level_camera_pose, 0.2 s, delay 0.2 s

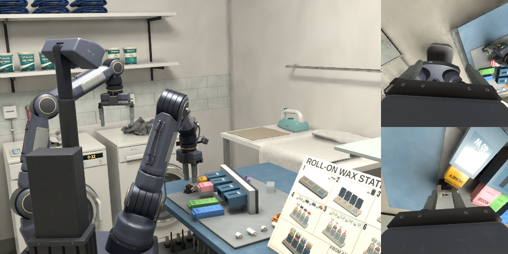R -24 555 1675, 2 100 0, 69 -1 -72, 36. L -310 310 1691, 0 100 0, 100 0 -6, 110. Base. Camera 622, -1 20 98, 100 4 0
R494639669502600500569499428036 L422578673500600500600500494110 B500500500

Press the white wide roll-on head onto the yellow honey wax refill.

R493641668499600501569501428036
